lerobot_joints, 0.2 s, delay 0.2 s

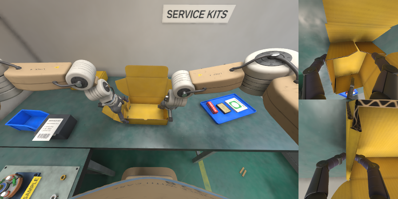R joints 96 7 -112 94 -65 -25 89, 475 -100 835, 45 3 -89, 4 100 5, 8, tips 0 -11 144, 0 13 144. L joints 94 28 -101 107 -62 -12 -10, 429 129 863, 25 -25 -93, 97 10 23, 113, tips 0 69 144, 0 -61 146. Torso joints 465. Base. Head 0 48. Camera 103 1 1333, 67 0 -75, 0 -100 0
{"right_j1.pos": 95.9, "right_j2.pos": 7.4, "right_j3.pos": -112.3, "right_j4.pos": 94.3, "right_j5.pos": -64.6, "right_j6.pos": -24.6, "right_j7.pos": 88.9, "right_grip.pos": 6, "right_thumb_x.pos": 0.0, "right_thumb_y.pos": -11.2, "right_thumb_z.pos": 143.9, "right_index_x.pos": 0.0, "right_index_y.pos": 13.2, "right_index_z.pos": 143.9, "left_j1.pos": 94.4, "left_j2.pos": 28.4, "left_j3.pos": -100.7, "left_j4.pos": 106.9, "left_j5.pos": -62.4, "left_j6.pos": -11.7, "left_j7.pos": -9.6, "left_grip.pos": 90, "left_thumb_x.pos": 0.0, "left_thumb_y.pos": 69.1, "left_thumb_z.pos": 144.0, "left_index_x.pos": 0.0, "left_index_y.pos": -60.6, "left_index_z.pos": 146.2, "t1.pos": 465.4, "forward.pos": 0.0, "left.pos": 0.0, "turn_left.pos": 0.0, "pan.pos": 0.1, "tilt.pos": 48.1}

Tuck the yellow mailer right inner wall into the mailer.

{"right_j1.pos": 92.9, "right_j2.pos": -3.7, "right_j3.pos": -121.3, "right_j4.pos": 99.0, "right_j5.pos": -75.1, "right_j6.pos": -46.5, "right_j7.pos": 110.1, "right_grip.pos": 0, "right_thumb_x.pos": 0.0, "right_thumb_y.pos": -8.4, "right_thumb_z.pos": 143.0, "right_index_x.pos": 0.0, "right_index_y.pos": 1.3, "right_index_z.pos": 137.9, "left_j1.pos": 94.0, "left_j2.pos": 28.1, "left_j3.pos": -100.9, "left_j4.pos": 105.5, "left_j5.pos": -62.4, "left_j6.pos": -10.3, "left_j7.pos": -10.3, "left_grip.pos": 78, "left_thumb_x.pos": 0.0, "left_thumb_y.pos": 61.6, "left_thumb_z.pos": 146.0, "left_index_x.pos": 0.0, "left_index_y.pos": -58.0, "left_index_z.pos": 146.8, "t1.pos": 465.9, "forward.pos": 0.0, "left.pos": 0.0, "turn_left.pos": 0.0, "pan.pos": 0.1, "tilt.pos": 48.1}
